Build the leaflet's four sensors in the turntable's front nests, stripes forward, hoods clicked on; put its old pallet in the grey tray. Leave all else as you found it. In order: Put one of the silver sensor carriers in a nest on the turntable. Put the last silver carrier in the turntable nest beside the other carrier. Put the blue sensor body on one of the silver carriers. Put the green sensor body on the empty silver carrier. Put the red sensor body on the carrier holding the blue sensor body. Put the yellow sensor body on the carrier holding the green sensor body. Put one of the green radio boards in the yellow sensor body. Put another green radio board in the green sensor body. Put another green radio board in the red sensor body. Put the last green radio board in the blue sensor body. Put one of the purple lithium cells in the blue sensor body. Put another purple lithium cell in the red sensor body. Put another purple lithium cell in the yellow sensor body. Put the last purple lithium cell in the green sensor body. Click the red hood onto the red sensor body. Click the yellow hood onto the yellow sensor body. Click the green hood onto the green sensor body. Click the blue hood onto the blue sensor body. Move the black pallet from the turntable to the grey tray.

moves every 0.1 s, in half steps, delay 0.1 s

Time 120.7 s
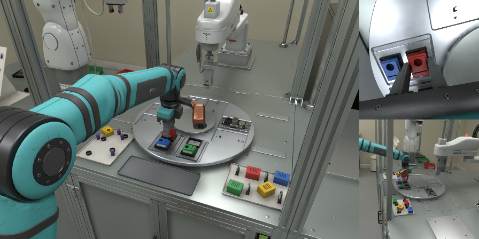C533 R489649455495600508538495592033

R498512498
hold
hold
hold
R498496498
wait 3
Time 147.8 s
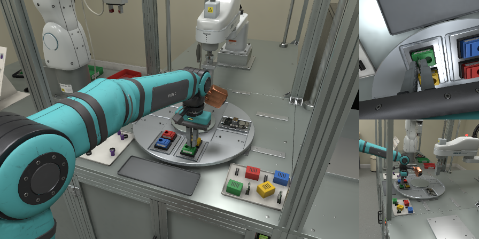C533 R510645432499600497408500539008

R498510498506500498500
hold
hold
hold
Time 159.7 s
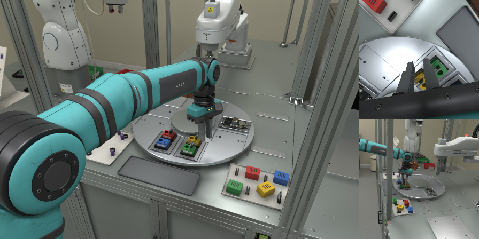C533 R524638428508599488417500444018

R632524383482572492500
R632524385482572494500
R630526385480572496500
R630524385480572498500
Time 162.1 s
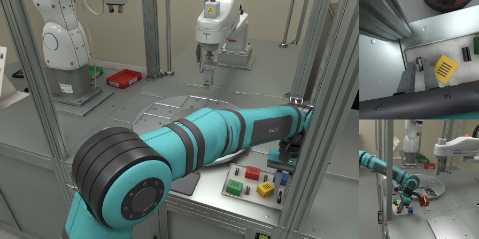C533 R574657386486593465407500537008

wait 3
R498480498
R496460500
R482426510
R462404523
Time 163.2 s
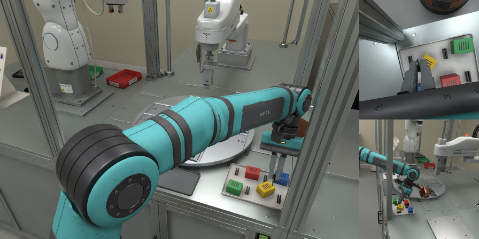C533 R566642392487593466407500537008

R354480597
R352486599
R350488599500502502500
R350488599
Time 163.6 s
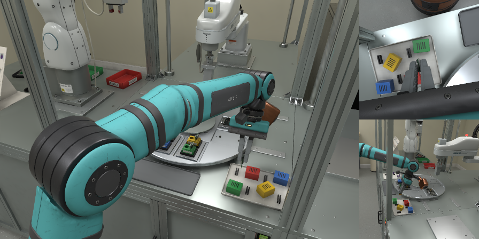C533 R545639406487593465407501537008

R350488601
R350488601
R350488601
R350488599
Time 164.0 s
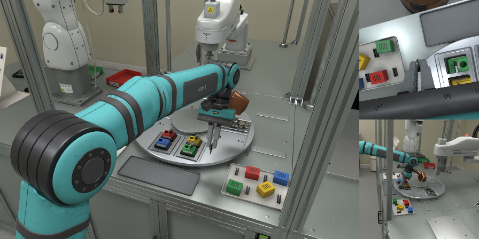C533 R523637422487593465407501537008

R352490599502504502500
R356494595
R378506581
R405516562
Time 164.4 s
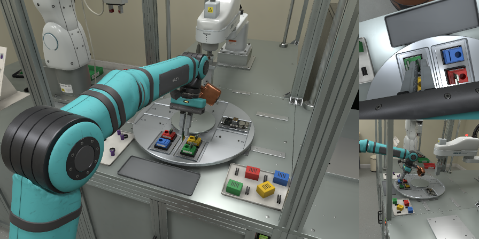C533 R500636437486593465408501538008

R441518537
R468512519500502500500
R486504506
hold
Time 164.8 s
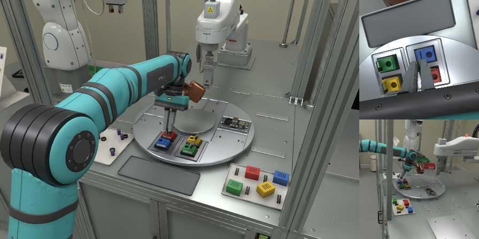C533 R489639445485593466408500539008

hold
hold
R498498496
R496498492
R494500488
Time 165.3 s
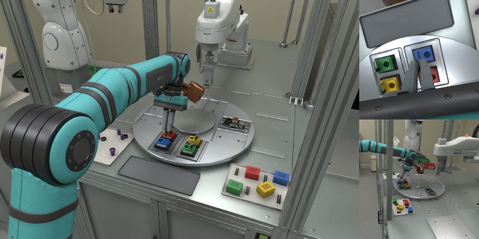C533 R488639445485593466408500539008

R492500486
R492500484
R492500484
R492502484498500500500
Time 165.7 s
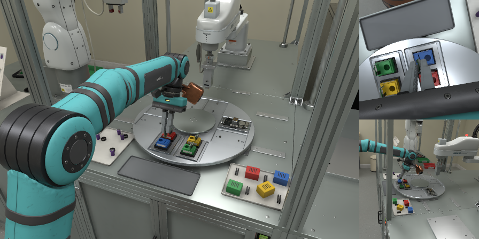C533 R487639443485593466408500539008

R494504486494500502500
R496508490490500504500
R498510492488500506500
R498510494486500506500
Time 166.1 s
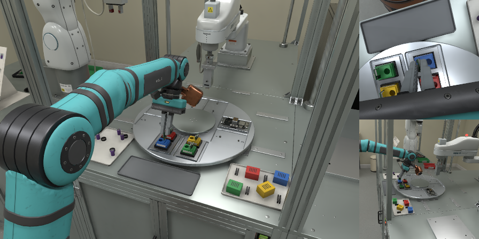C533 R486640442484592463408500539008

R498510492486500506500
R498510494488500504500
R498506498
R498502504
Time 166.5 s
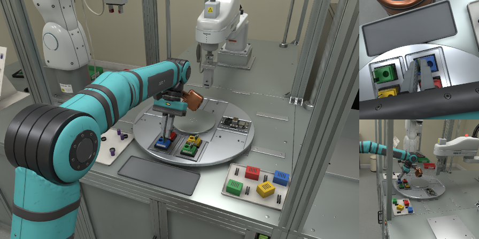C533 R486642441482588457408500539008

R496500508498500500500
R498500510
hold
R502500504
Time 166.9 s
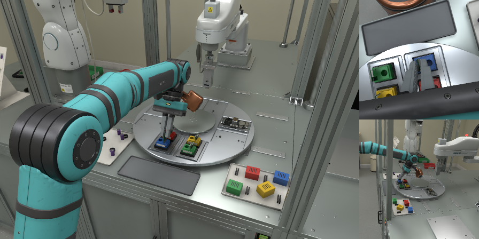C533 R486643442481588455408501539008

R500500500502500500500
R500502498506500498500
R498502496514500496500
R498504494518500494500
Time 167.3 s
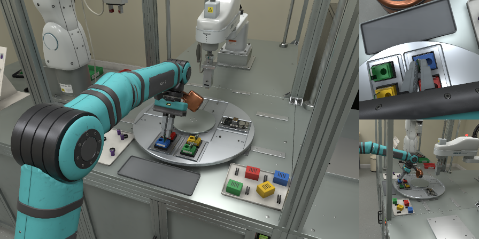C533 R487644443482588456408500539008

R498506494516500494500
R498510496512500494500
R498510498510500496500
R498510498
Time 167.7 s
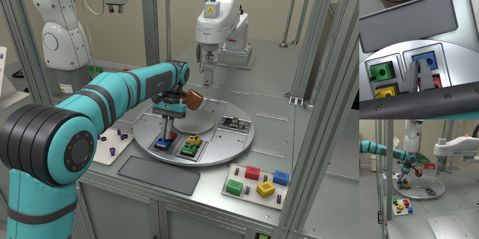C533 R487645442484592463408500539008

hold
hold
R498502498
hold
hold
R498498498
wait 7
R498496498500500500511
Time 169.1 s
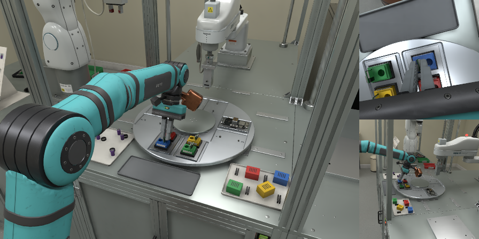C533 R487646442485593466408500539008

hold
R498494498
R498472498
R492446500502506498500
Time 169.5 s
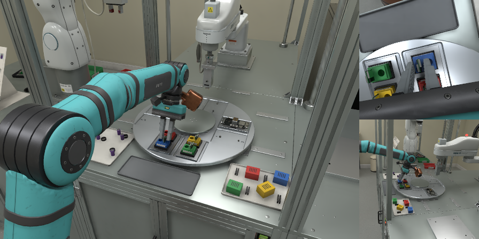C533 R486646442485593465408500539019

R468430513506524496500
R441430527512548492500
R415458542518570488500
R397494550520586486509
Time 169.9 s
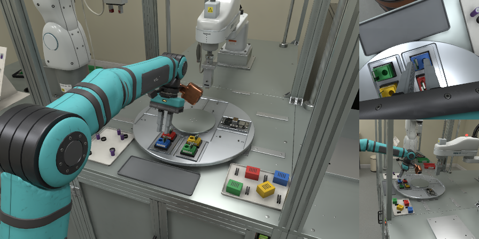C533 R483638444484594469412500548019

R389524554520594482500
R387538556518598480500
R387542556516598478500
R389544554511598476500
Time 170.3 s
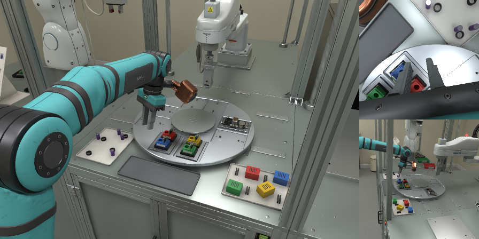C533 R468639452482598487443501582028

R393542552509596474500
R397542550505594474500
R411536542504580478500
R429528531502564484500
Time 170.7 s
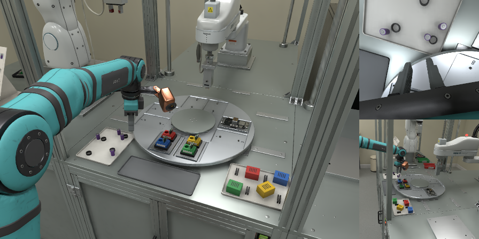C533 R452646460492600498491501600028

R454516519502540490500
R474506509500522494500
R490500502
hold
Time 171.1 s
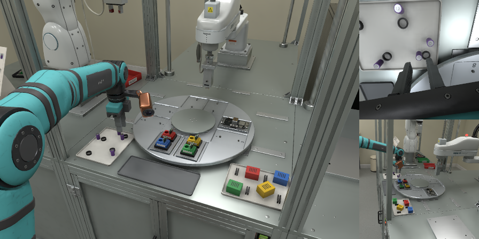C533 R443650464500600500519500598028

hold
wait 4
R502498498
hold
hold
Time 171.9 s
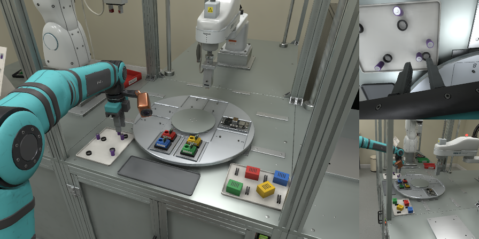C533 R442650464500600500520500598028

hold
hold
R500518498
R500538498
R500550498
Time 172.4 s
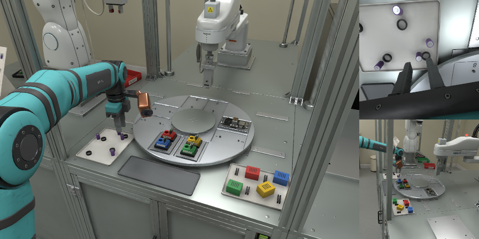C533 R442650464500600500520500598028

R500546498
R500530498
hold
hold
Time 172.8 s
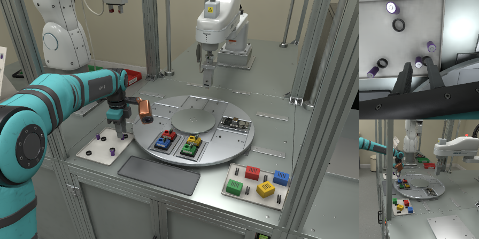C533 R443657464500600500520500598028

R498500498500500500472
hold
hold
hold
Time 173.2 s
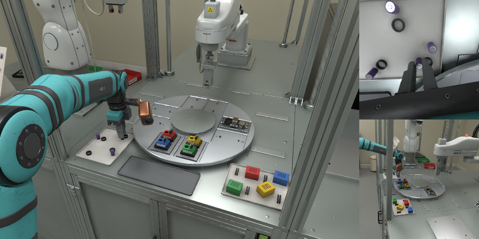C533 R443658464500600500520500598013

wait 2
R502478498
R508454494
R536428479502504500500
R569414463502510500500
